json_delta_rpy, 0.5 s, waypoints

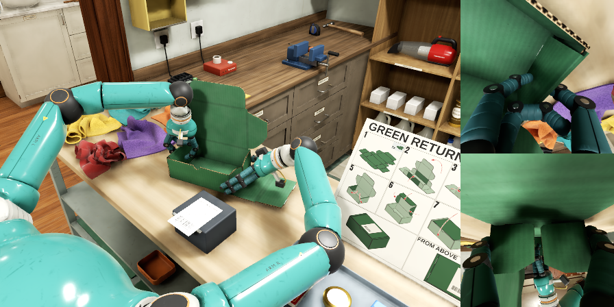R 643 -42 896, -4 81 -59, -100 -6 -1, 126, tips 0 -80 143, 12 80 143, -12 86 139. L 634 159 910, 15 19 -97, -51 86 9, 0, tips 0 14 139, 12 -15 147, -12 24 87. Base. Camera -128 -489 1555, 71 44 -55, 51 -86 -2

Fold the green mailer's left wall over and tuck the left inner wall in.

{"right": {"position": {"x": -0.3, "y": 1.9, "z": -0.5}, "rotation": {"roll": 0.0, "pitch": 0.0, "yaw": 0.1}, "thumb": {"thumb_x": 0.0, "thumb_y": 9.4, "thumb_z": 4.7}, "index": {"index_x": 0.0, "index_y": -7.9, "index_z": 3.6}, "middle": {"middle_x": 0.0, "middle_y": -8.5, "middle_z": 3.4}}, "left": {"position": {"x": 0.1, "y": -2.9, "z": -0.9}, "rotation": {"roll": -0.2, "pitch": 0.0, "yaw": -0.1}, "thumb": {"thumb_x": 0.0, "thumb_y": -7.6, "thumb_z": -4.3}, "index": {"index_x": 0.0, "index_y": 17.4, "index_z": -7.3}, "middle": {"middle_x": 0.0, "middle_y": -6.6, "middle_z": 19.9}}}
